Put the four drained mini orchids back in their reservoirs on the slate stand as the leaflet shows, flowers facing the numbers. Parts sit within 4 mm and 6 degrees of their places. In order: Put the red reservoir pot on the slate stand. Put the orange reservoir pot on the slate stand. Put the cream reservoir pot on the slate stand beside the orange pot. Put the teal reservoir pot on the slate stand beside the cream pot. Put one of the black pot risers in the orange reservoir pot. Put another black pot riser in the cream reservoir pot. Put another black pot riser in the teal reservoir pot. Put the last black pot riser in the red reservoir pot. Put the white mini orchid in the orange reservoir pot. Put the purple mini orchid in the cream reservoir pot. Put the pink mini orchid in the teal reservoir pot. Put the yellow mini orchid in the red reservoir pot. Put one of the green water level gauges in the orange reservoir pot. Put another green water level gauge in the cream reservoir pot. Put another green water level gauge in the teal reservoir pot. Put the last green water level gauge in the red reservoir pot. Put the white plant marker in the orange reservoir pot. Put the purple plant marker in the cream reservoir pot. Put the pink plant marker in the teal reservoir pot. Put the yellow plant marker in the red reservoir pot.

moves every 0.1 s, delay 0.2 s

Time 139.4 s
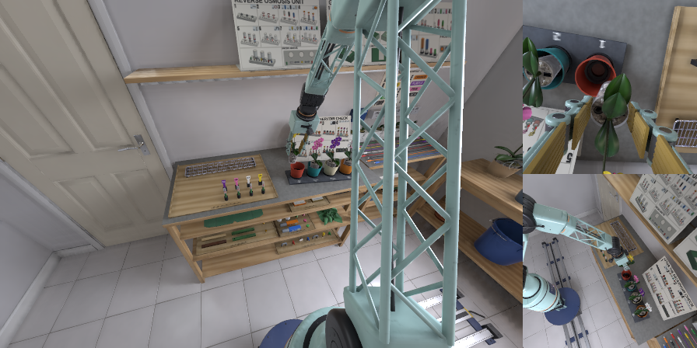C540 R550633458495596527401498486056e550472349

R506512500499501498500
hold
hold
hold
R500514500
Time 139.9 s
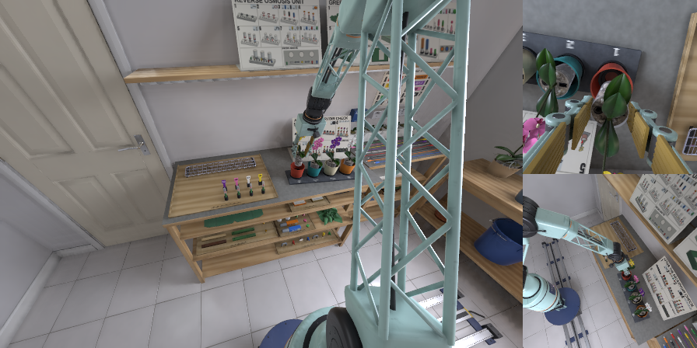C540 R557637457496597525401500487056e554473351

R500528499
R500535500501501500500
R500530500
R500522499
R500518500
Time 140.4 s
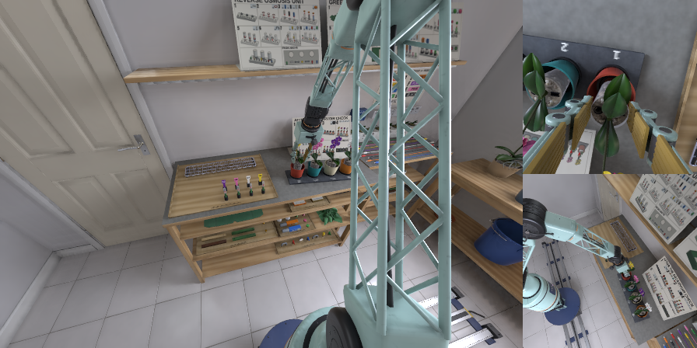C540 R557649457497597526401500488056e554478356

R500508499
hold
hold
hold
R500501501500500500522
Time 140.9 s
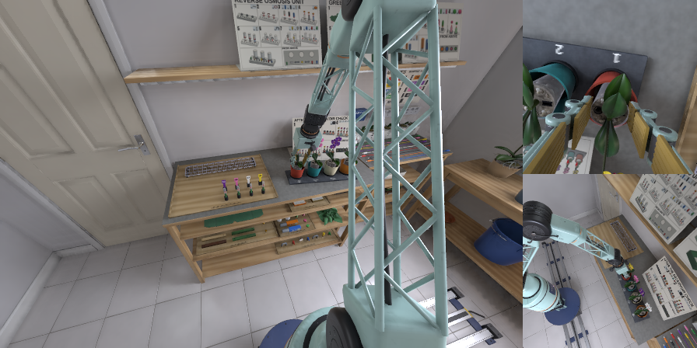C540 R557655457497596526401500488056e555481360

hold
hold
hold
R500497499
R500485494
R499471486499499500500
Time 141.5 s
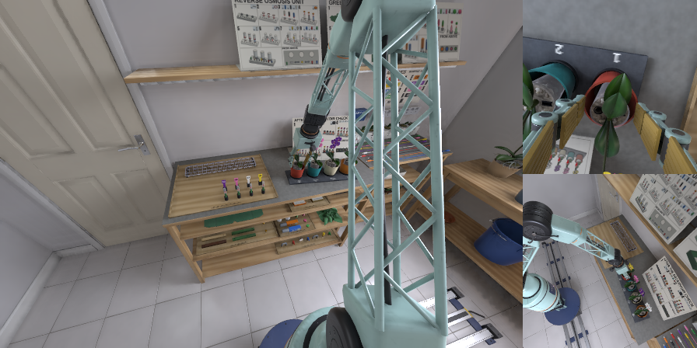C540 R557655457497596526401500488078e555482361

R496462475
R492462466498498500500
R485466460498497500500
R477471459497496500500
R468482460496496500500
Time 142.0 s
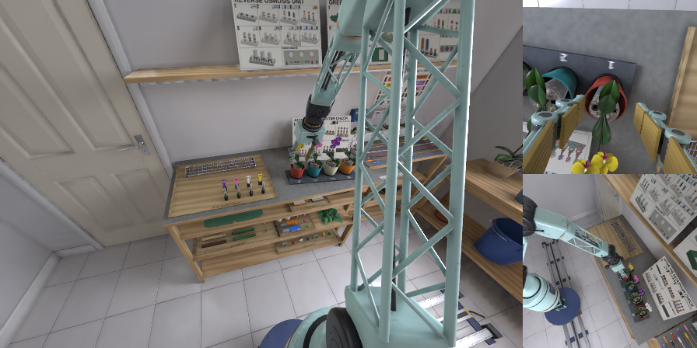C540 R554638445496596526401500486078e552467342

R460491463495496500500
R455503469495495500500
R451512475496495500500
R450519481496496500500
R450523484496497500500
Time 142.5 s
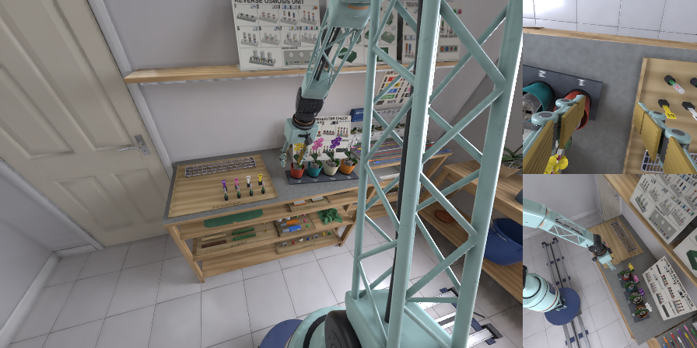C540 R537632428496597523402501479078e544460332

R451524486497497500500
R454523487498496501500
R462519489498497501500
R473514492498498502500
R485507495
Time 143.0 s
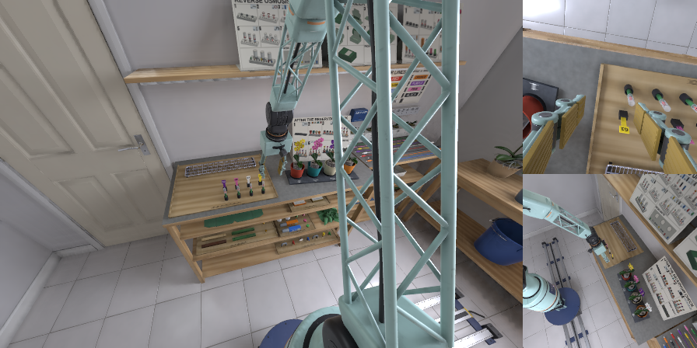C540 R512643419497598519404502474078e529464337

hold
hold
R500500500
R500503500500500500460
R500511500500499500460
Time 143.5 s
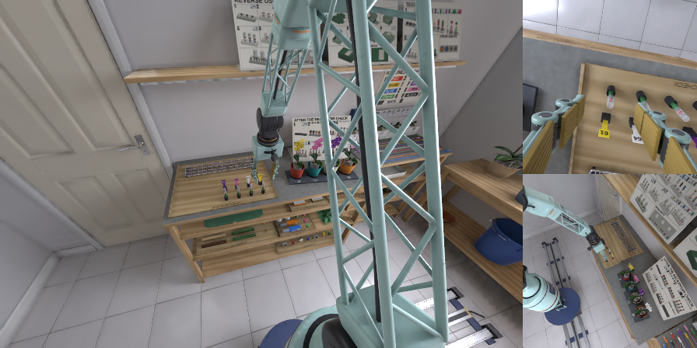C540 R504647417495598517404500472078e525466338

R499520500500499500460
R499524500500500500460
R499521500500500500469
R500511500
R500504500
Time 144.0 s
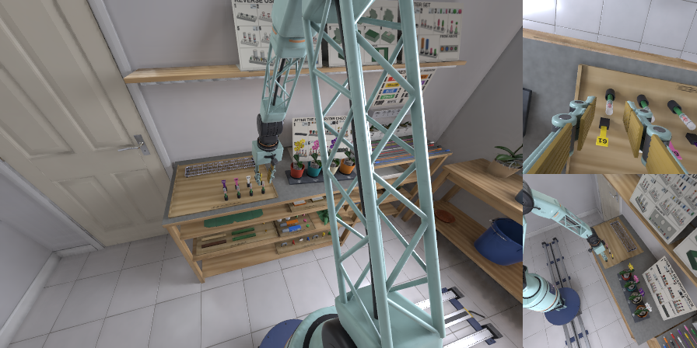C540 R504654417495599516404500471038e523470344

hold
hold
R500500500500500500487
hold
hold
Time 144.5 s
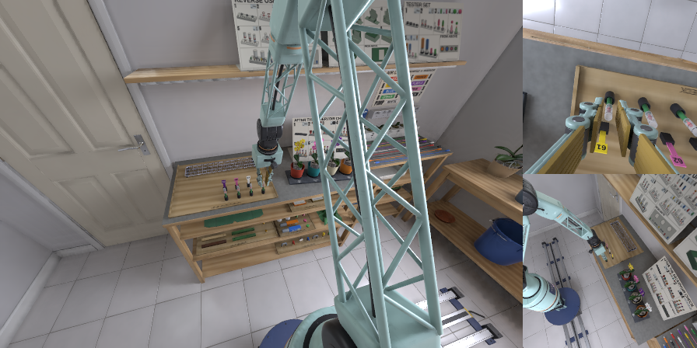C540 R504657417495598517404500471021e523472346

hold
R500497500500500500496
R500485500500500501504
R500472500
R501468500
R500474500
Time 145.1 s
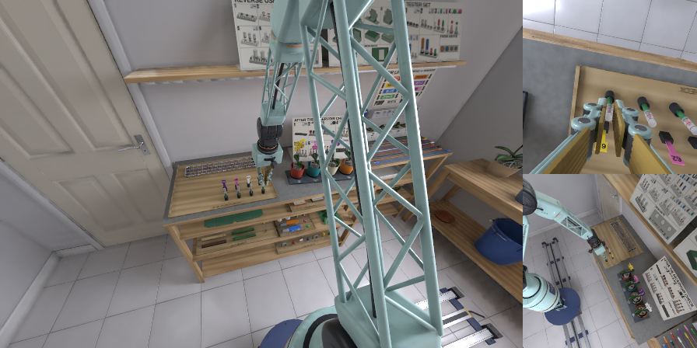C540 R504655417495598517404500471011e524470344

R500486500
hold
hold
R500500500
R502498501
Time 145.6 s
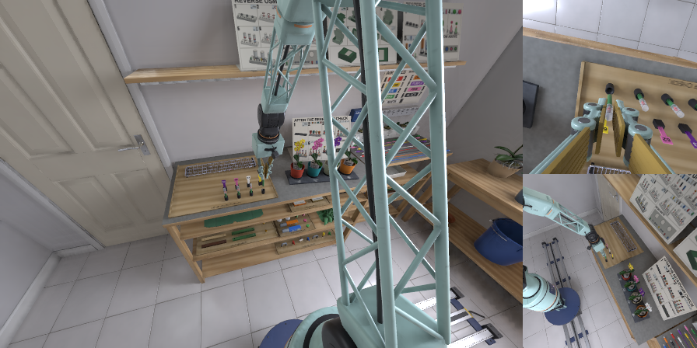C540 R504644417494598517404499471011e526465336

R510492508
R519484516
R529477522
R535475525
R539475526
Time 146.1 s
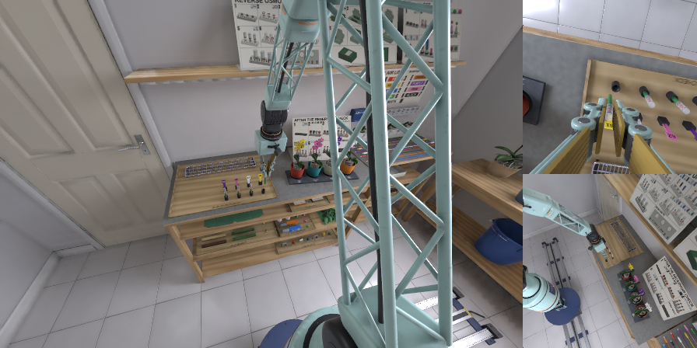C540 R510639422494598517404499471011e531463335

R540476525
R542478524
R544480522
R545482521
R546483519
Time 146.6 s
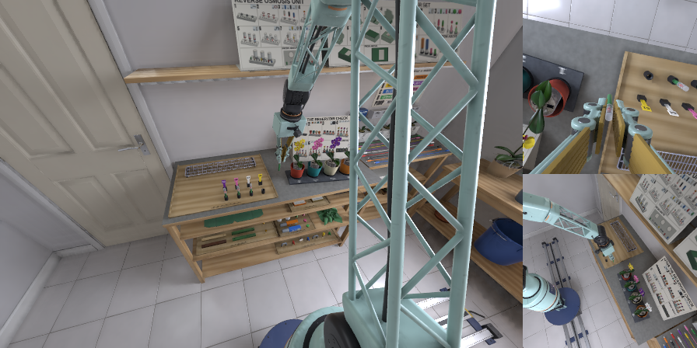C540 R531626435493598516404498471011e544462335

R547484518
R549486516
R550488515
R550490514
R551491512
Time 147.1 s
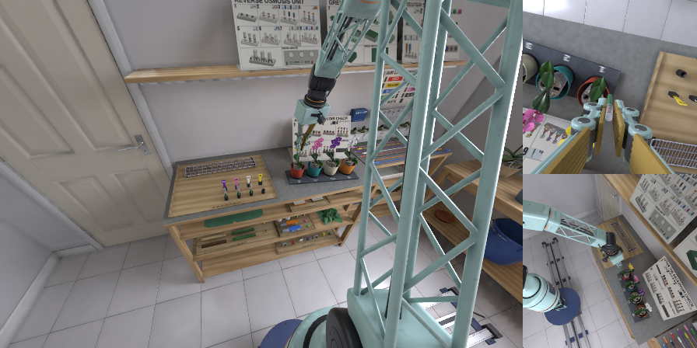C540 R554618444493598516404498471011e554463336

R551491511
R551491511
R551492512
R552492512
R552492512
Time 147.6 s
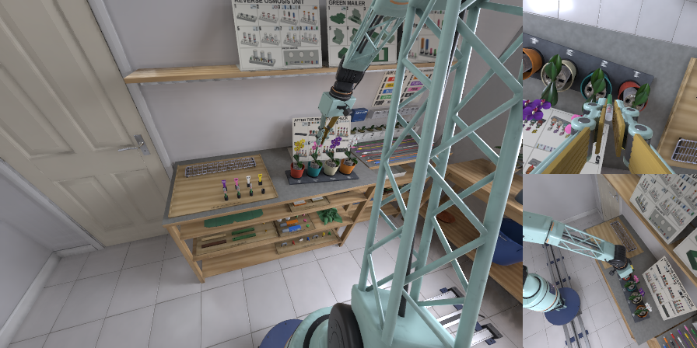C540 R582612450493598516404498471011e567466339

R551492511
R551492512
R551491512
R551493512
R551498512
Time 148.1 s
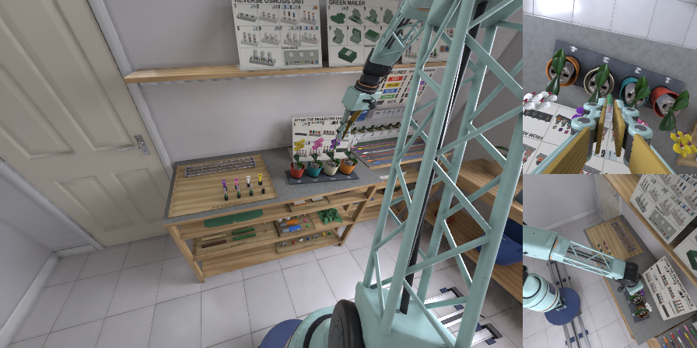C540 R609608456493598516404498471011e580471343

R551504512
R545518512501500498500
R537532511
R524543508
R513546505
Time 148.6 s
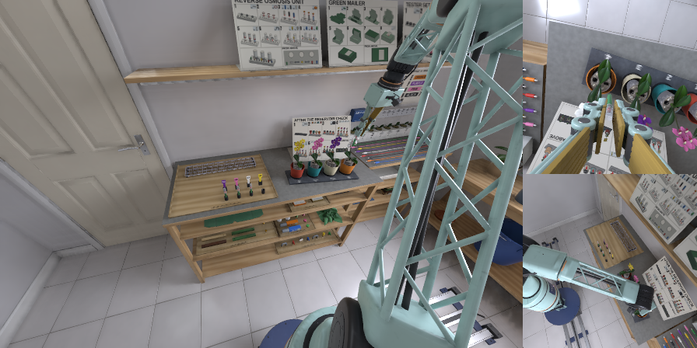C540 R636608462493599515404498471011e595482350

R505539503
R501529502
R499514500
hold
hold
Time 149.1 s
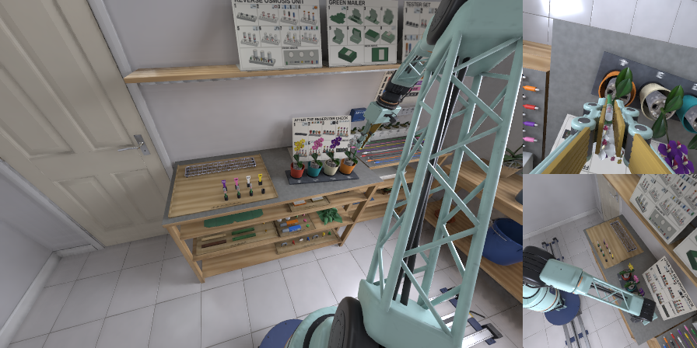C540 R644629465494599516404499471011e602491357

R499500500
hold
hold
R500504500
R501508500
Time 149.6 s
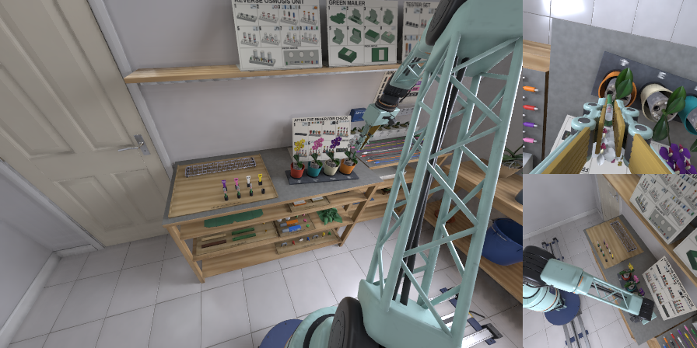C540 R644630465495599517404500471011e601491357

R501511500
R501511500
R500513500
R500516500
R500518500
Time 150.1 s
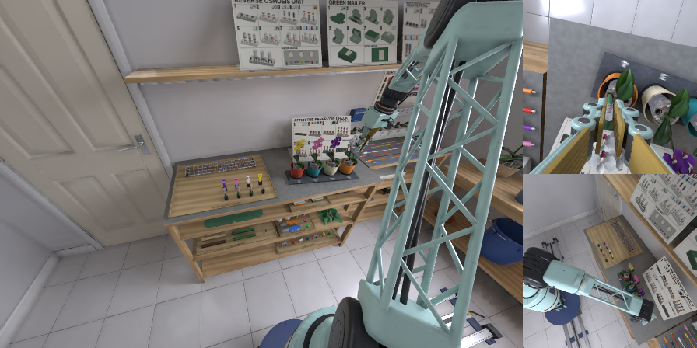C540 R644634465495599516404500471011e602493359

R500516500
R500510500
hold
hold
hold
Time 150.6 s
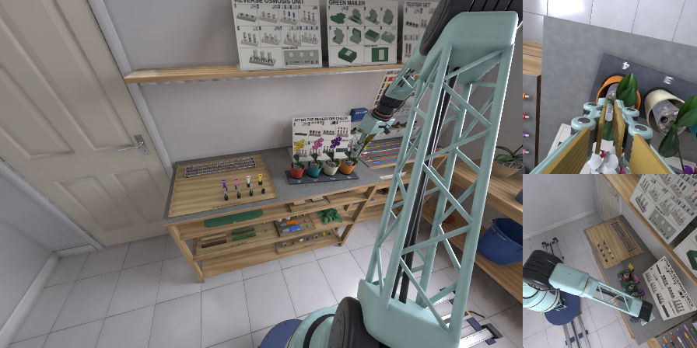C540 R644642465495598517404500471011e603496361

R500500500500500500514
R500500500500500500510
hold
hold
R500498499
R501488496
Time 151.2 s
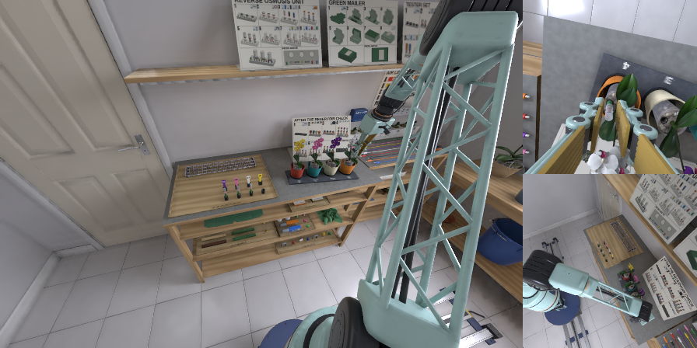C540 R644642465495598517404500471021e603496361

R499479493
R488479490
R475487489
R461494486
R452496485
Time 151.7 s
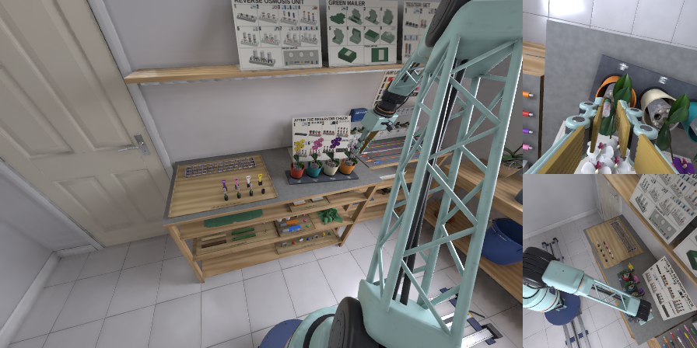C540 R642635462495598517404500471021e601491357

R448498483
R448499483
R448500484
R448501484
R448503483
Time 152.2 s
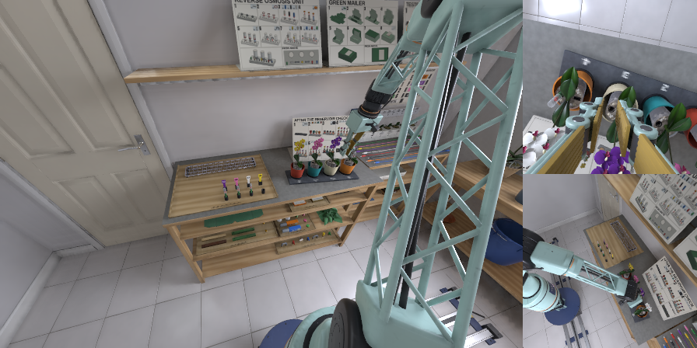C540 R617634454496598518404501471021e587479351

R448503483
R447504484
R448505484
R449506484
R449506483
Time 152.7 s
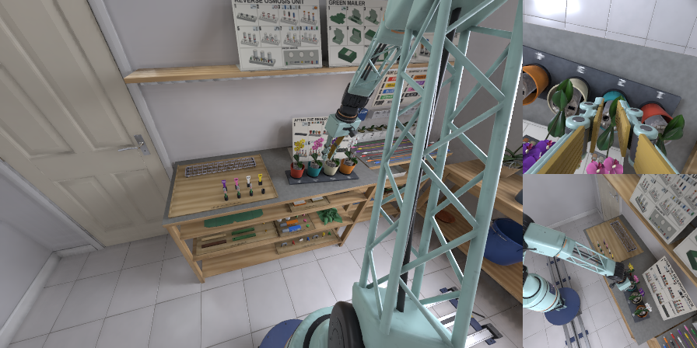C540 R589635445496598518404501471021e571472346

R448506484
R449505484
R448506483
R448506483
R448506484
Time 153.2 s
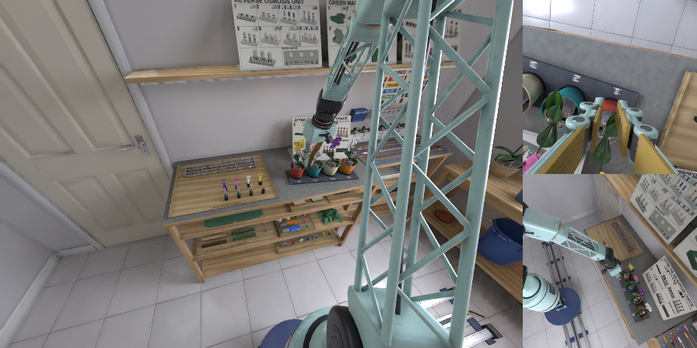C540 R561638436496598517404501471021e557467343

R449506484
R449506483
R448506484
R448506483
R448506484
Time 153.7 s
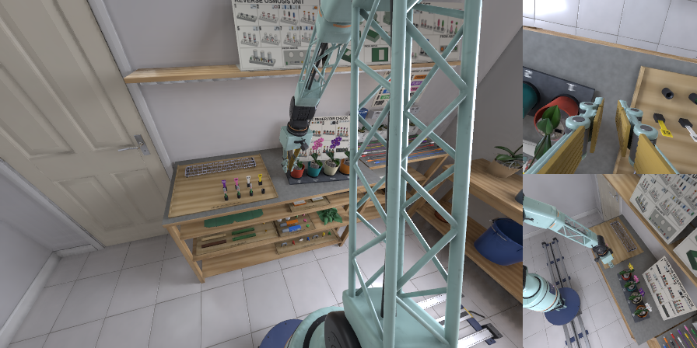C540 R533641428496598517404501471021e541465340

R448506483
R448507484
R450506484
R453505485
R461505488
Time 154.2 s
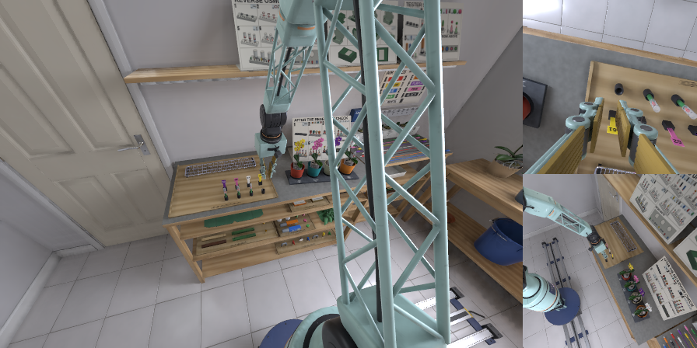C540 R505645419496598517404502471021e525466338

R472504491
R485502495
hold
hold
R501499501500501501500
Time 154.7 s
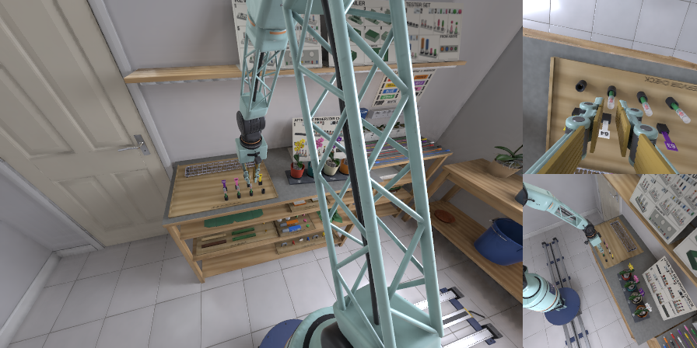C540 R487647413496598517404501471021e515467336

hold
R500500500
R500502500
R500511500
R500520500
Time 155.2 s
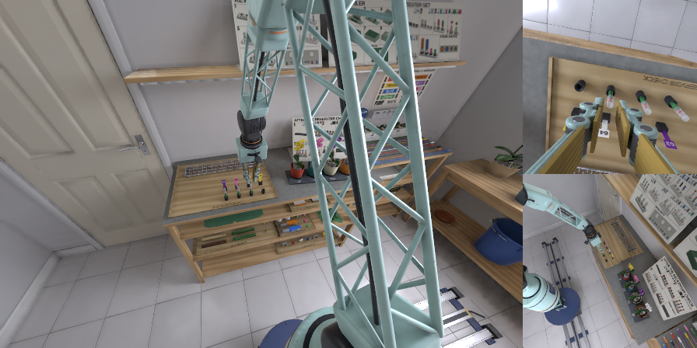C540 R487647413495598517404500472021e515467336

R499524501
R499521500
R500512500
hold
hold
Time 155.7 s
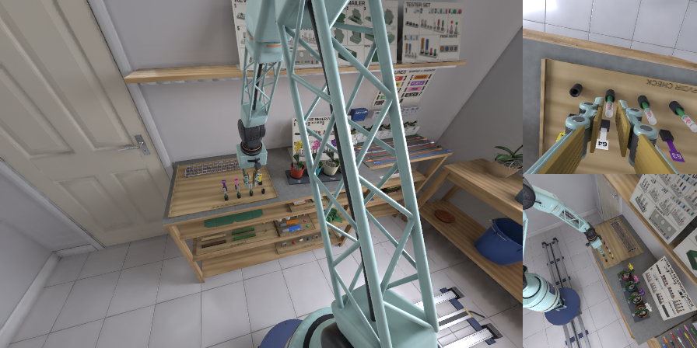C540 R487657413495598517404500472021e512472343

hold
R499500500500499500487
hold
R500500500
hold
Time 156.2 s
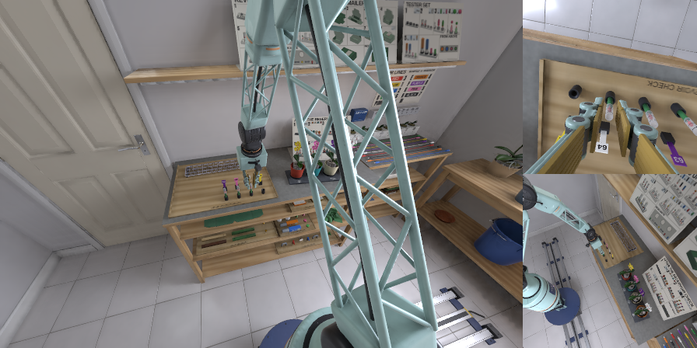C540 R487657413495598517404500471021e512472343

hold
hold
R500498500500500500496
R500485500500500500504
R500472500
R500468499
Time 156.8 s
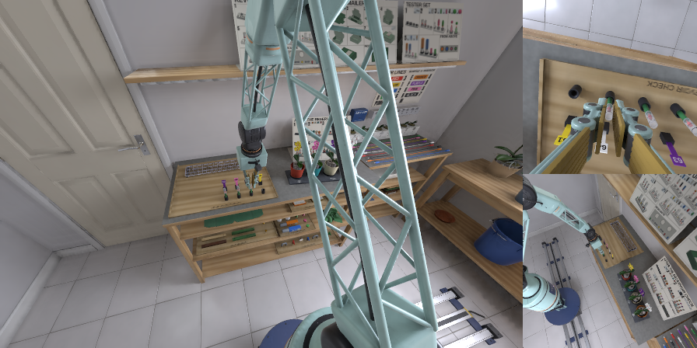C540 R487657413495598517404500471011e512472343

R500475500
R500486500499500500500
R500495500
hold
hold
